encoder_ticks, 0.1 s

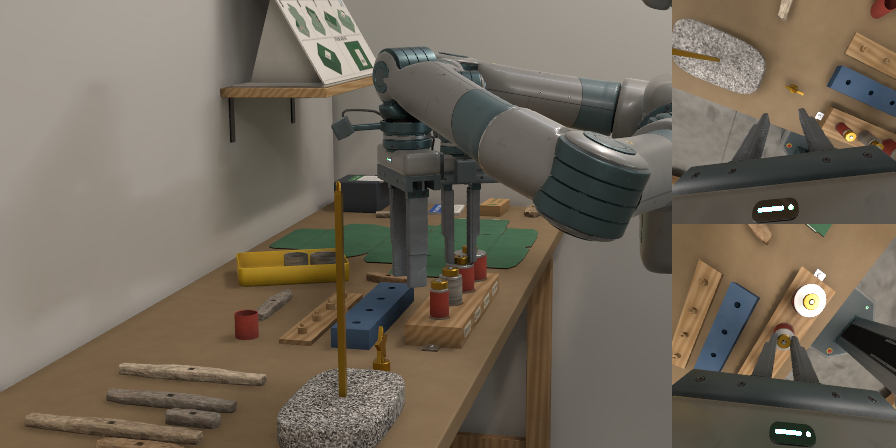R joints 100 0 -87 111 100 -89 -4, 406 121 891, 0 0 -100, -91 -42 0, 25. L joints 106 83 -84 125 -75 107 -104, 405 462 942, 0 0 -100, 53 -85 0, 55. Torso joints 558. Base. Camera 47 1859 1290, 31 -93 -19, -95 -31 -2
3184,2051,1062,3307,3188,1031,2002,25,3251,2991,1096,3470,1189,3263,865,55,558,0,0,2048

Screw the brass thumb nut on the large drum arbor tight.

3215,2053,1033,3307,3207,1068,2427,0,3251,2991,1096,3470,1190,3263,865,55,557,0,0,2048
